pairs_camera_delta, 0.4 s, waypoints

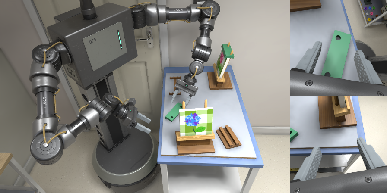R 12 135 996, 84 49 26, -2 50 -87, 66. L 177 38 1144, -41 90 16, -83 -44 33, 60. Camera 894, -11 -74 -66

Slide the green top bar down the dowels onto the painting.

R: position x=+0 y=+0 z=+0 | L: position x=+2 y=-1 z=+10 rotation rx=+0.0 ry=+4.0 rz=+3.0
